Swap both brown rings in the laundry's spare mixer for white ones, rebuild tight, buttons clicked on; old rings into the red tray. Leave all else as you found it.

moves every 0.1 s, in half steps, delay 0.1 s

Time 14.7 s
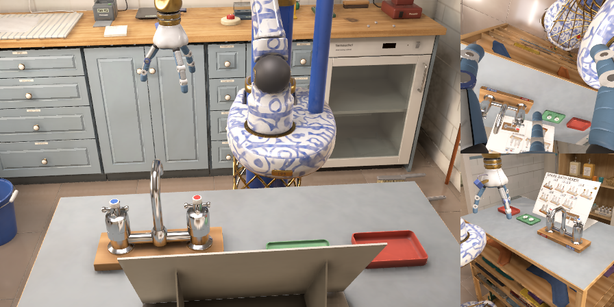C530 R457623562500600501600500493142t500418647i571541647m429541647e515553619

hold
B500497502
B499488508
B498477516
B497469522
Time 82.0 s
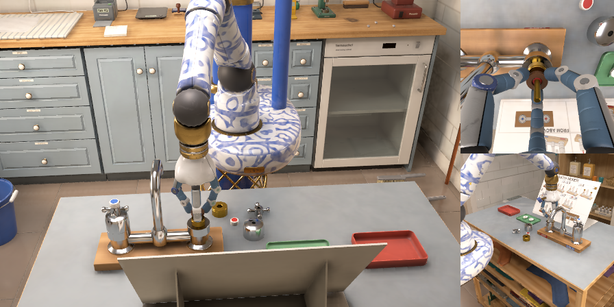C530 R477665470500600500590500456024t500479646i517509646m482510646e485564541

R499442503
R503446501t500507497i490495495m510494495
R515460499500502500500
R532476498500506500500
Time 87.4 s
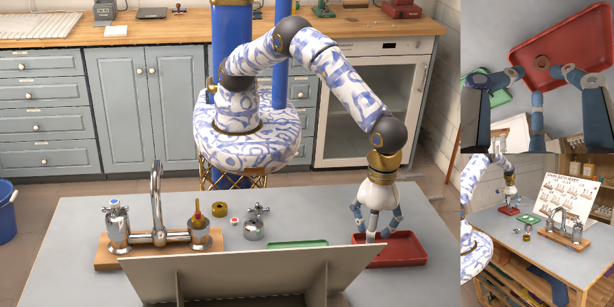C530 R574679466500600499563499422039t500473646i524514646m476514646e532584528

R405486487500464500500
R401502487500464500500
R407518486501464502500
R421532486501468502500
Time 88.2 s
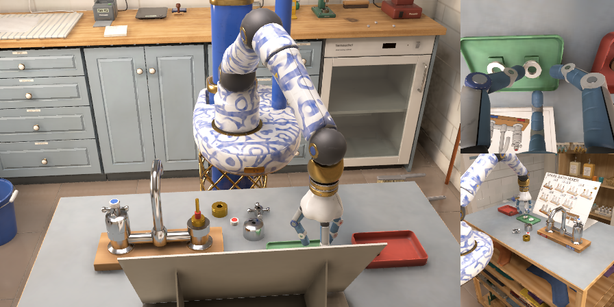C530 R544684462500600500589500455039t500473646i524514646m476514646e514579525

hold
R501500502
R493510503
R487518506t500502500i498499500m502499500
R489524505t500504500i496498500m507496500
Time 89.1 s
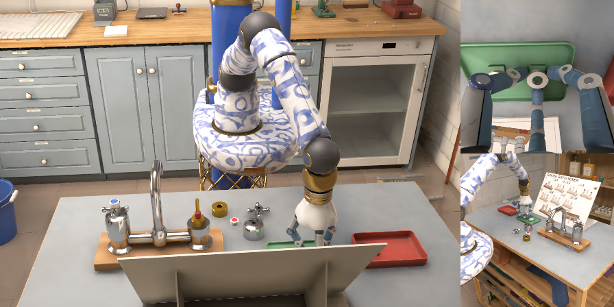C530 R542689463500600500589499455030t500477646i520512646m481512646e513581524

Rt500499500i499500500m499500500
R501504502t500502499i496497498m504498498
Rt500504498i494496496m507496497
R500500500i494496497
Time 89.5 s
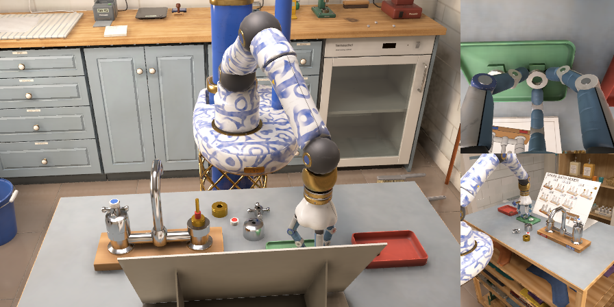C530 R542689463500600500589499455027t500478646i518511647m481511646e513581524

R500486500
R496468502t500505498i494496497m507496498
R481448502i494497497m505497498
R461432503i494497498
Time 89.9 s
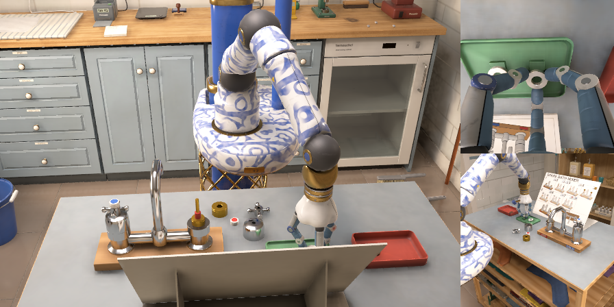C530 R542686463500600500589500455025t500479646i518510646m483510645e513579525

R441428506m506496497
R426430508t500506498i493496497m507496497
R416436509t500507497i491495496m508495496
R409442509m509495496
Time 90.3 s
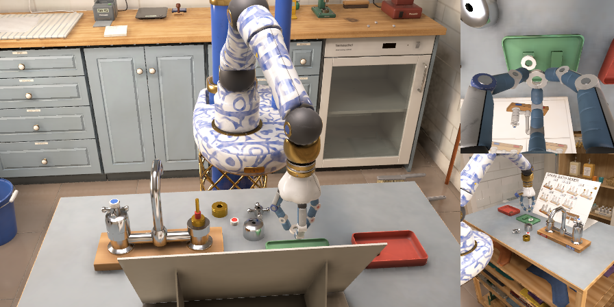C530 R530671464501600499589499455025t500479646i517510646m482510645e505570532

R407448508501500502500
R407452508
R405454509
R403460510
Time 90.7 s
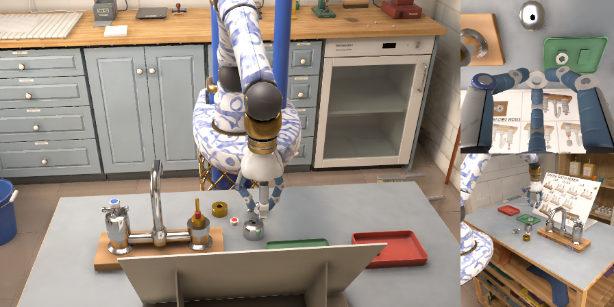C530 R512661466500600499589499455024t500479645i517510646m483510645e497563540

R400464509t500505498i493495497m507496497
R402470508t500504499i494496498m506497498
R413480508i495496498
R430494506
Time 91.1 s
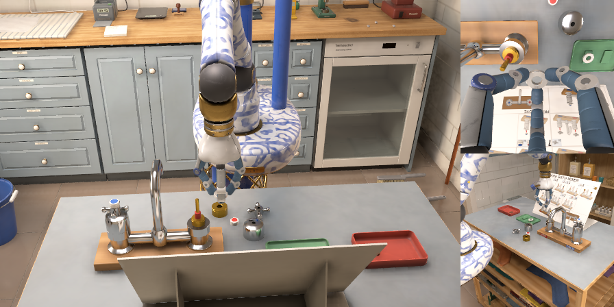C530 R488651468500600499589499455025t500479646i517510646m483510645e489560545

R455510503
R478524501
R494534501
R498538501
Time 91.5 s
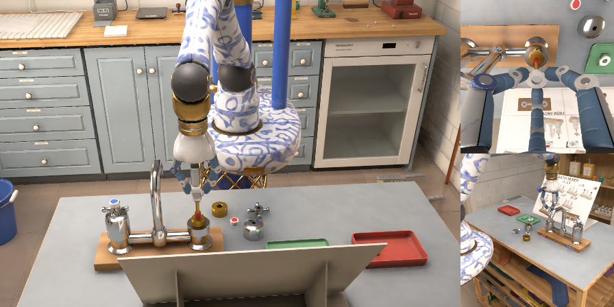C530 R478652469501600500589499455025t500479646i518510646m483510646e485561545

R500540500
R502536499
R502522499
R500506500
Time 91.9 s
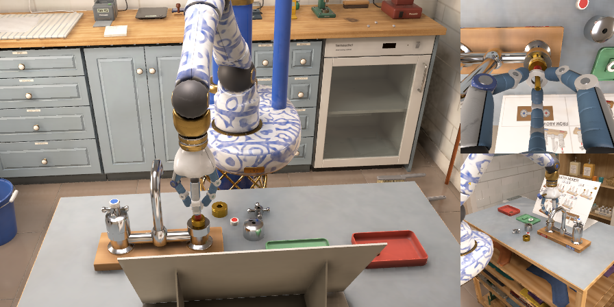C530 R477661469500600500589500455025t500479646i518510646m483510646e485563543

hold
R500498500500498500500
hold
R500500500
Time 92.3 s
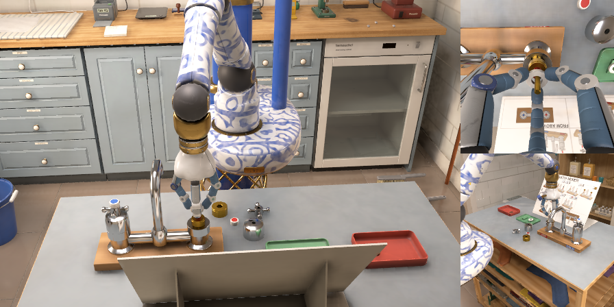C530 R477662469500600500590500456025t500479646i518510646m483510646e484563542

hold
R500502500
R502504499
R502510499
R500516500i494498498m505496498
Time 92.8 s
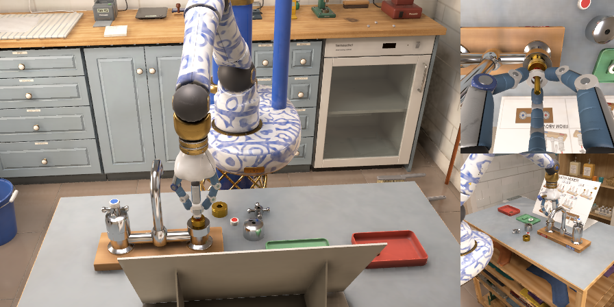C530 R477663469500600500590500456025t500479646i518510646m483510646e484564542

R500522500
R500524500t500504498i496498498m504497498
R500514500t500501499i499499499m502499499
Rt500499500i501500500m500501500
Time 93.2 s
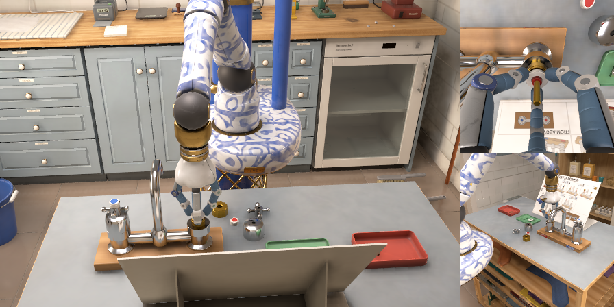C530 R478667469500600500590500456025t500479646i517511646m482510646e484565540

Rt500498500i501500500m499501500
Rt500498500i502501500m498501500
R500500500500498500500t500497500i502501500m498501500
Rt500498500i502501500
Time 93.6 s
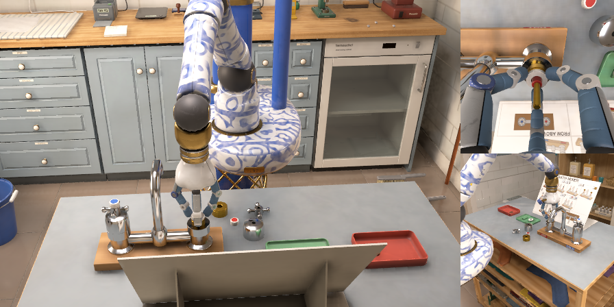C530 R478668469500600500590500456029t500477646i519511646m481511646e484565540

Ri503501500m498501500
R500498500t500498500i504502500m496502500
R500484500t500492500i508505500m492505500
R500466500
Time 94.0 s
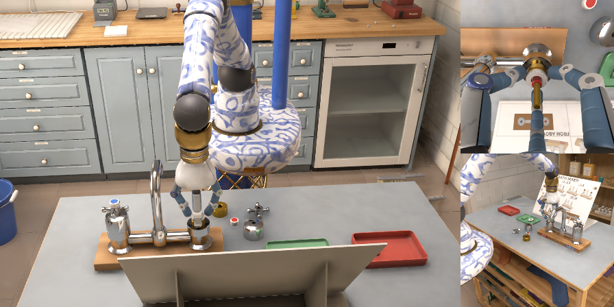C530 R478667469500600500590500457036t500474646i523513646m478512646e484565540

R501442502
R501426502
R501432506
R501448513
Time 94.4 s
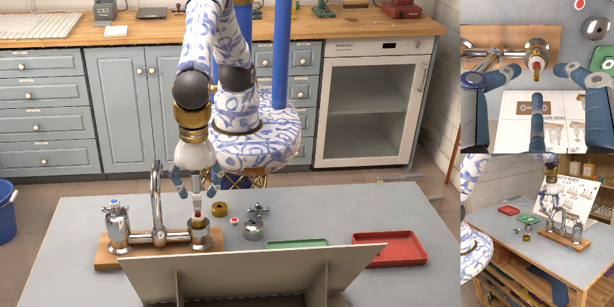C530 R478654469500600500590500457050t500467646i529517646m472516646e485562545

R506472528
R513496547
R519518564
R523538578
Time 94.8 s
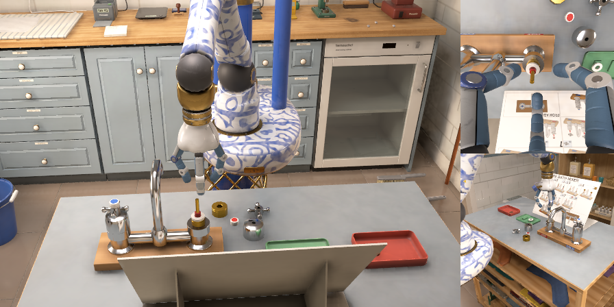C530 R479649475500600499590500456050t500467646i529517646m472516646e487557552

R524552579
R522562576502502499500
R520570570
R519574564
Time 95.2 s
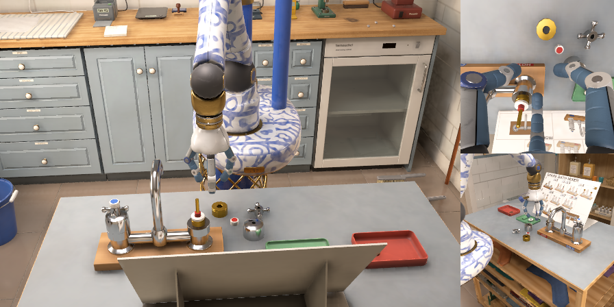C530 R485662494500600500590500456050t500467646i529517646m472516646e491552561

R516576552
R512576539
R506560522
R502542508
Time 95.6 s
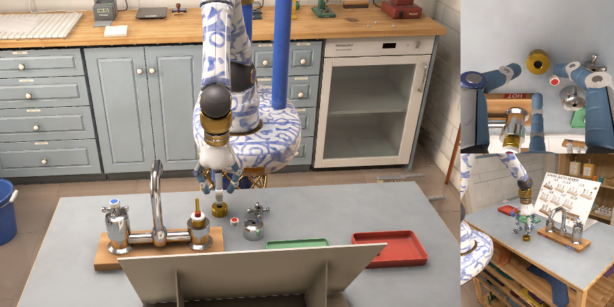C530 R488679505500600500590500456050t500467646i529517646m472516646e490553558

R501522502
hold
hold
hold
R500514500
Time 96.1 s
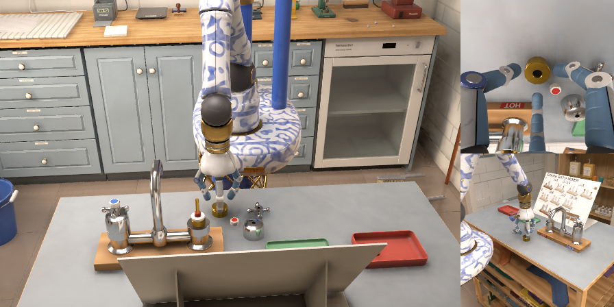C530 R488683505500600500590500456050t500467646i529517646m472516646e490555555

R501526502t500501500i498499500m501499500
R500532500t500504500i496498500m503498500
R500530500
R500518500t500504500i496498500m503498500
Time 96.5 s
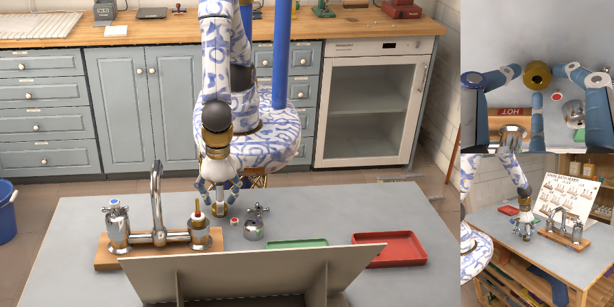C530 R489687506501600500590500456049t500467646i528516646m472516646e489557551

Rt500504500i496498500m503498500
Rm503498501
Ri497498499m503499499
R500496500t500513495i483490492m517490492
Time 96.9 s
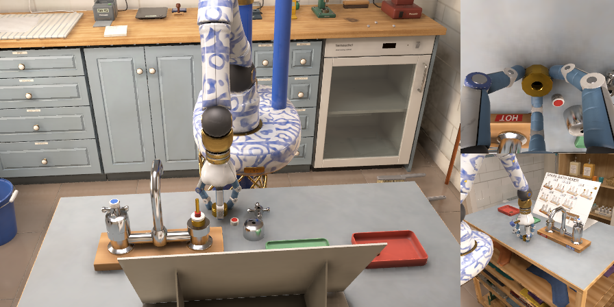C530 R488690506501600500590500456039t500473646i523514646m476514646e488558549

R500486500t500524489i470482482m529483482
R499470498t500525487i469482479m531482480
R498448490t500523489i472484482m528484483
R492428479t500521490i474485484m526486485
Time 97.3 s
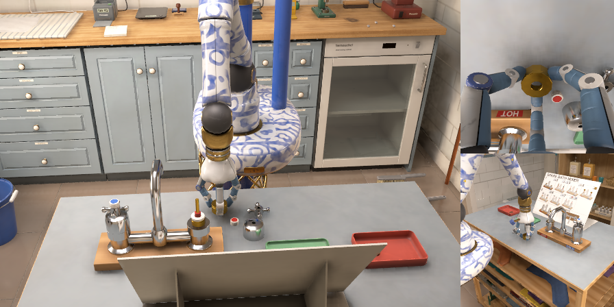C530 R489688506500600500590500456034t500475646i521512645m478512645e489557552

R488418466t500520491i475485486m525486486
R486416451t500519491i476485486m525487486
R483422440i477486487m524487487
R480426434
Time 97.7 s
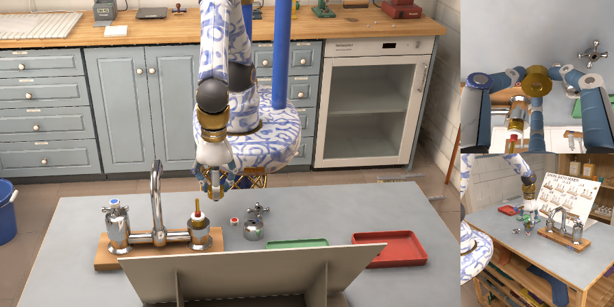C530 R487672499500600500590500456034t500475645i521513645m478512645e490553559

R478432431t500518492i477486487m523487488
R477438427
R479448426
R478458429
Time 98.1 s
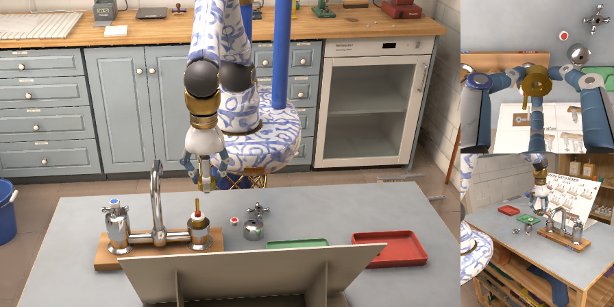C530 R482656485500600500590500456034t500475645i521512645m478512645e489555555

R483480444i478487488m522488488
R489502463
R494524483
R497540495
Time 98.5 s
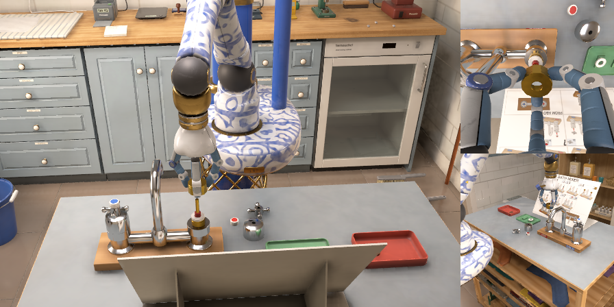C530 R478650471501600501590500456034t500475645i521513645m478512645e486560547

R499542498
R500538500
R500536500
R500532500
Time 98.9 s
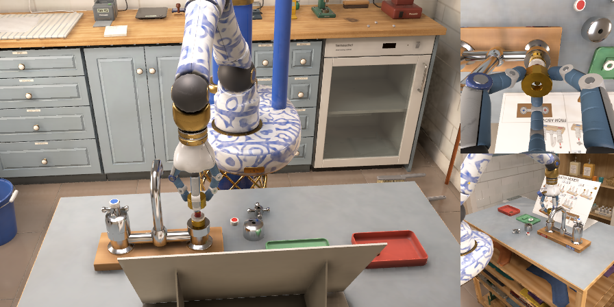C530 R477659470500600500590500456034t500475645i521513646m478512645e485562544

R500518500
hold
hold
hold
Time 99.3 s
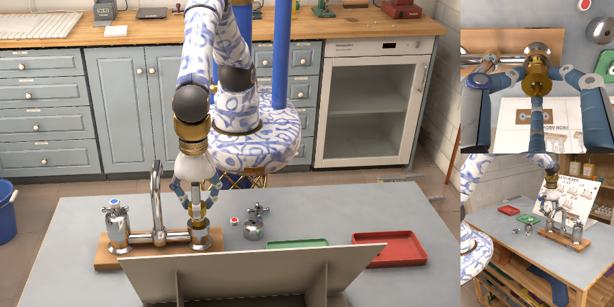C530 R477663470500600500590500456034t500475645i521513646m478512645e484563542

R500502500
R502504499
R502508499
R500510500
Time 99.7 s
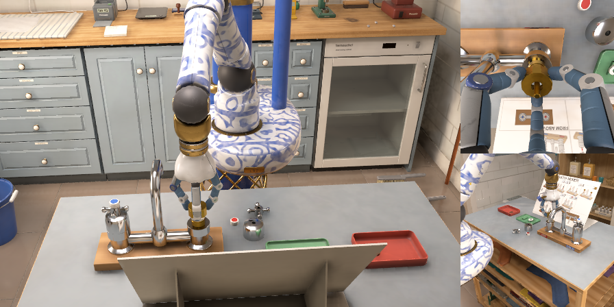C530 R478664470500600500590500456034t500475645i521513646m478512645e484564542

R500512500
R500512500
R500512500
R500510500
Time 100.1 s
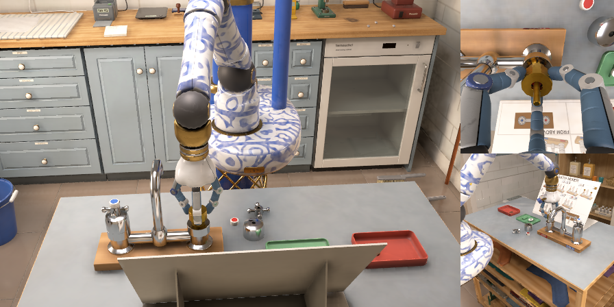C530 R478666470500600500590500456034t500475645i521513646m478512645e484564541

R500506500
Ri479486488
hold
hold
R500500500500546500500
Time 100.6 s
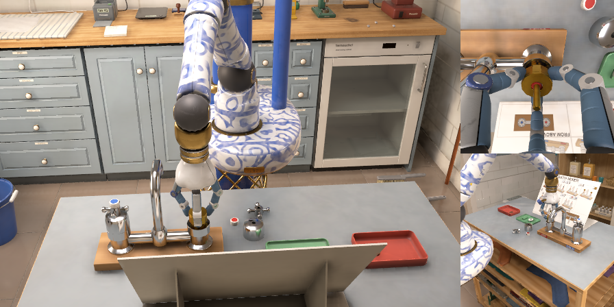C530 R478668470500600500590500456034t500475645i521512646m478512645e484565540

R500500500500592500500
R500500500500606500500
R500500500499608498500
R500500500499608498500
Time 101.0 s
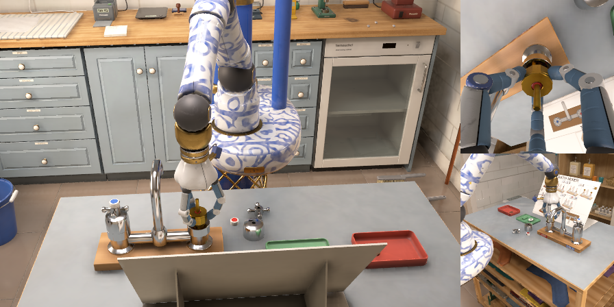C530 R477668470500600500553500415034t500475645i522512646m478513645e488565540

R500500500500608500500
R500500500500608500500
R501500502499608498500i478487488m521486488
R501500502499606498500
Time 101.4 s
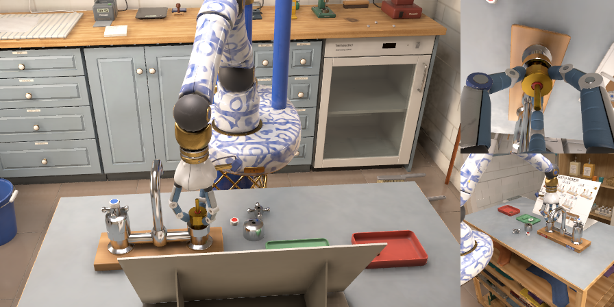C530 R477668470500600500464500407034t500475645i522512646m478513645e493565539

R500500500500608500500
R503500501500608500500
R503500501500608500500
R501500502501608497500
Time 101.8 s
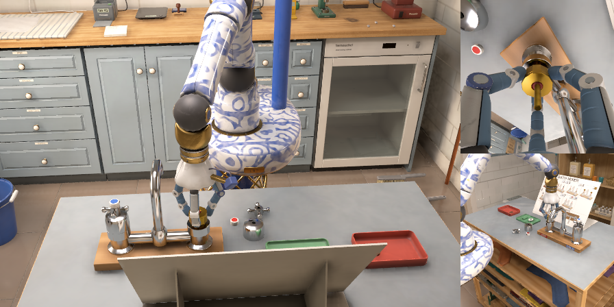C530 R477668470500600500407500463034t500475645i521512646m478513645e499565538

R501500502501608497500
R503500501500608500500
R503500501500606500500
R503500501502606499500
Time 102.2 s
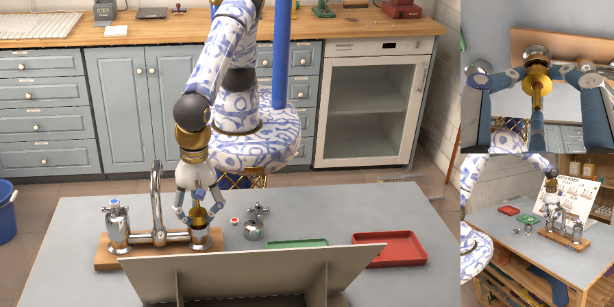C530 R477668470500600499410500543034t500475645i522512646m478513645e504566536

R503500501502608499500
R503498501502608499500
R503500501501608497500
R502500499500608500500i476487487m520485489
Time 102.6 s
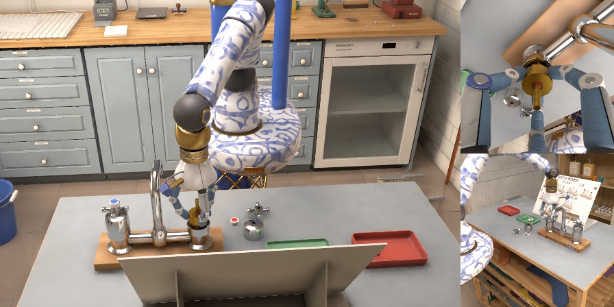C530 R477668470500600500470500596034t500475645i522512646m479513645e510568535

R502500499500600500500t500514494i482490491m516489492
R502500499502560499500t500505499i494496498m506496498
Rt500499500i501500500m500501500
R502500499500494500500t500499500m499501500
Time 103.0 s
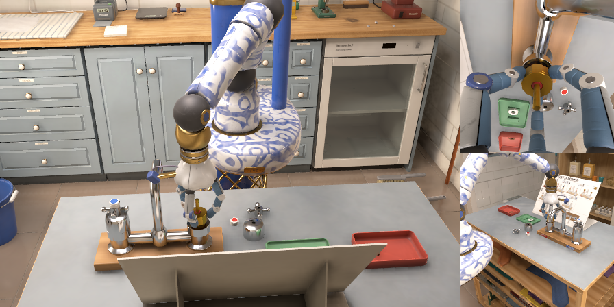C530 R477668470500600500528500596035t500474646i523512646m478513646e515571533

R501500502500476500500t500498500i501501500m498500500
R500500500500442500500m498500500
R500500500498410501500
R500498500498394501500t500499499
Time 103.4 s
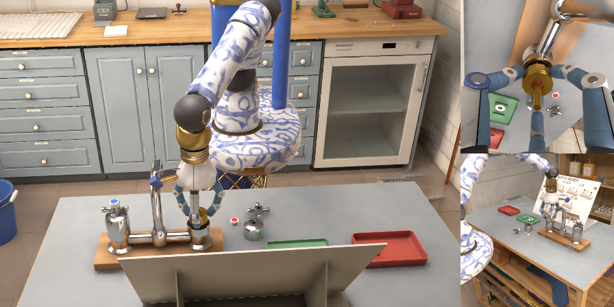C530 R477668470500600500496500600040t500472646i525514646m476514646e513570534

R500498500500392500500t500500499i500499499
R500498500500394500500
R500500500498394501500
R498500501498392501500
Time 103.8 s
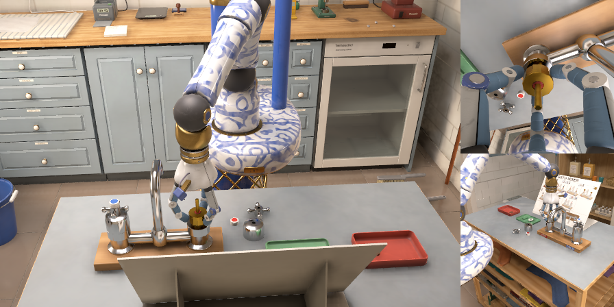C530 R477668470500600500424500565041t500472645i525514646m476514646e507567535

R498498501500394500500
R500498500500394500500
R500500500498392501500t500499501i501501501m499501500
R500500500498392501500
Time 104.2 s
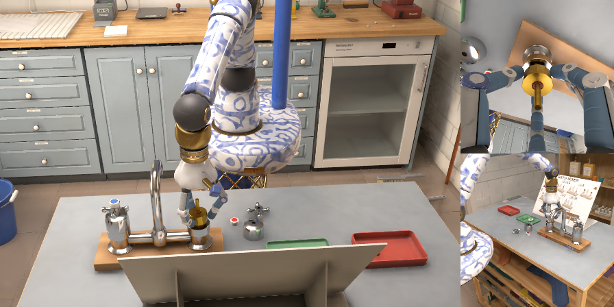C530 R477668470500600500401500489041t500472645i525514646m475514646e501566537

R500500500501394502500t500499501
R498500501501394502500t500499500i501501500m499501500
R498498501500394500500t500499500
R500498500500394500500
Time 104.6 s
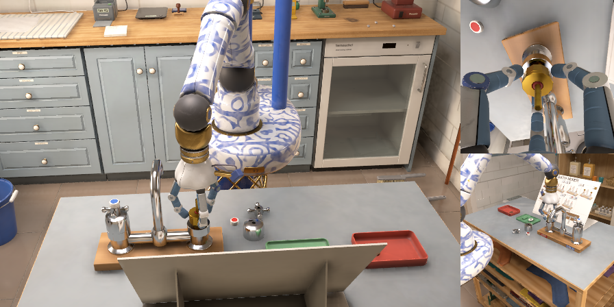C530 R477668470500600500432500426043t500470646i526515646m474515646e496565538

R500500500500392500500
R500500500500394500500m499500501
R498498501499394503500
R498498501499394503500
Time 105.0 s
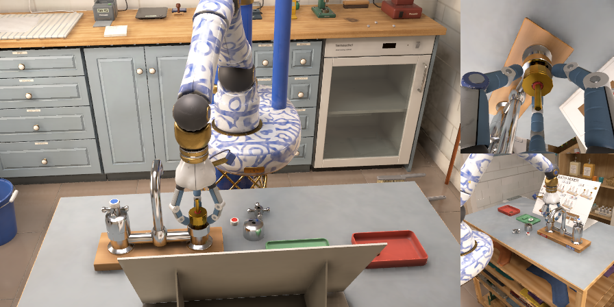C530 R477668470500600500518500402045t500470646i527515646m473516646e491564539

R500500500500402500500t500501500i498499500m502499500
R500500500502434499500t500504501i496498501m504498500
R500500500500470500500m504498500
R500500500t500503499i496498498m505497498
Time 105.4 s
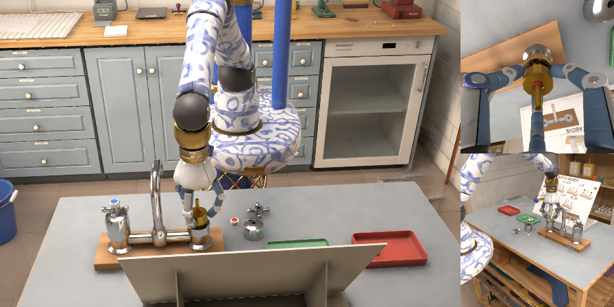C530 R477668470500600500571500429041t500472647i525514647m475514647e486565540

Rt500512495i485491493m516491493
Rt500501500i499499500m501499500
Ri499500500m501499500
Rt500504499i493496498m507496498
Rt500510496i486492494m514492494
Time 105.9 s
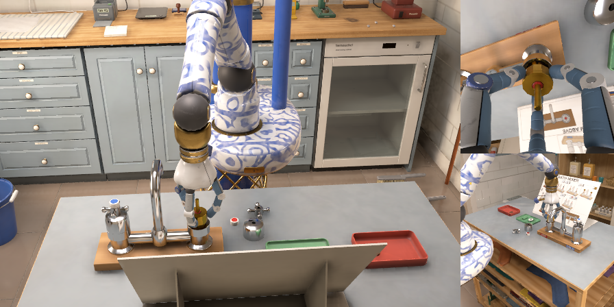C530 R477668470500600500572500431038t500474647i524513647m477514647e486564540

R500500500500522500500t500508497i489494496m511494496
R500500500500564500500t500505498i492496497m507495497
R500500500502592499500t500503499i494498498m505496498
R500500500502600499500t500502499m504496498
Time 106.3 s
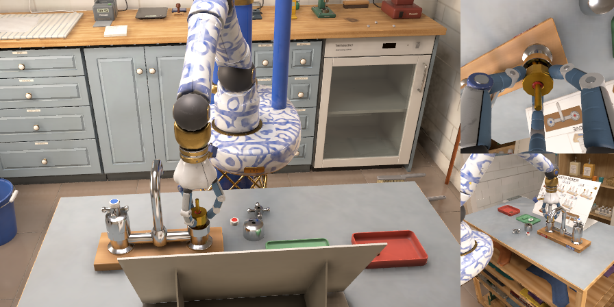C530 R477668470500600500555500416036t500475646i523513646m478514646e488564540

R500500500500600500500i495498498m504497498
R500500500500600500500t500503499i494498498
R500500500499600498500t500505498i492497497m506495497
R500500500499600498500t500507497i489496496m509494496
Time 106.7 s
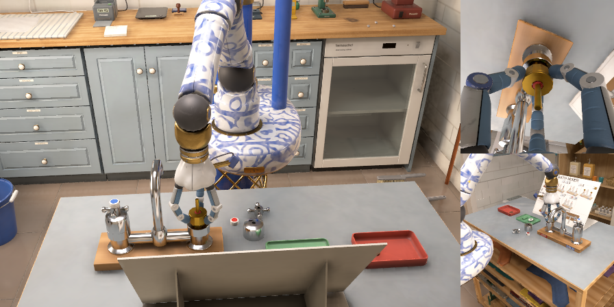C530 R477668470500600500481500402037t500474646i524513646m478513646e493565539

R500500500500600500500t500508497i488495496m510493496
R500500500500600500500t500509497i487495495m511493495
R500500500500600500500t500510497i486494495m512492495
R500500500502600499500
